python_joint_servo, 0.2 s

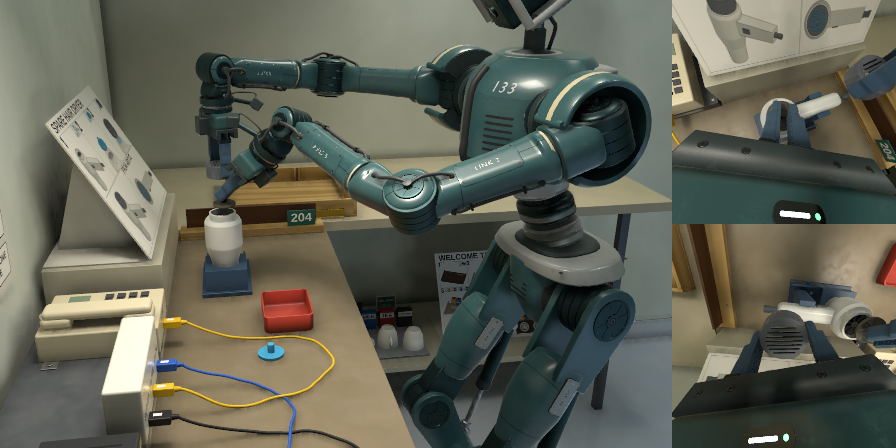R joints 90 47 -81 71 -93 99 -165, 557 -336 220, 1 0 -100, -17 99 0, 57. L joints 68 -10 -64 68 35 -67 -151, 573 -200 206, 55 -46 -70, -64 -77 -1, 11. Torso joints 403. Base. Camera 784 1120 623, -30 -89 -34, -95 32 0
right.servo_j([1.578, 0.813, -1.413, 1.245, -1.625, 1.722, -2.884])
right.gripper.move(0.057)
left.servo_j([1.183, -0.175, -1.111, 1.189, 0.614, -1.163, -2.637])
left.gripper.move(0.011)
torso.move(0.403)
base.move(0.000, 0.000, 0.000)

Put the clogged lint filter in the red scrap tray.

right.servo_j([1.578, 0.812, -1.413, 1.246, -1.625, 1.722, -2.883])
right.gripper.move(0.048)
left.servo_j([1.155, -0.079, -1.109, 1.368, 0.594, -1.246, -2.567])
left.gripper.move(0.000)
